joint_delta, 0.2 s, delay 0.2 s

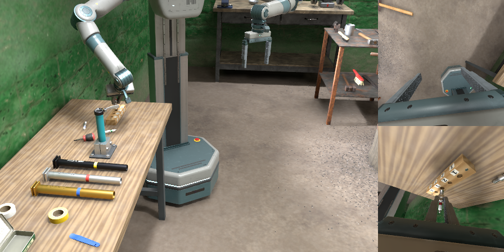R joints 65 59 -111 83 101 -87 -154, 333 -488 82, -71 2 -70, -6 -100 3, 17. L joints 71 44 -83 114 -105 89 -111, 537 210 240, 0 0 -100, 0 -100 0, 128. Torso joints 882. Base. Camera 2105 -960 849, -80 40 -45, 45 89 0

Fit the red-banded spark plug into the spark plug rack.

R497501502497500506493483 B500500500
